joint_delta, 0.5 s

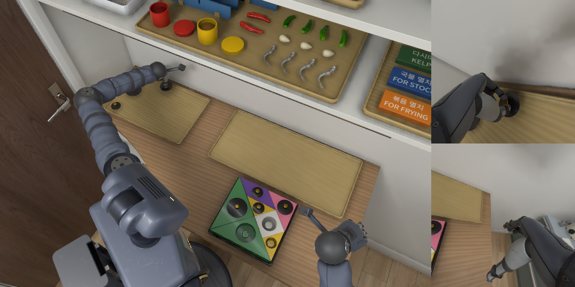R joints 86 65 -63 123 -110 90 -126, 492 -260 1077, 0 0 -100, 100 0 0, 96, tips 15 -12 123, 21 106 124, 4 106 125, -13 107 122, -28 104 102. L joints 81 91 -98 81 55 -59 76, 426 718 873, 0 0 -100, -34 -94 0, 2, tips 15 -34 124, 16 -58 125, 7 -44 66, -9 -40 58, -21 -40 53. Torso joints 662. Base. Camera 91 -295 2043, 26 44 -86, 84 -55 -3

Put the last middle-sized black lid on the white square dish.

Rt500500500 L508556560742463397519498t501489497i502511496m500500497r499499499l500499499 B500500500
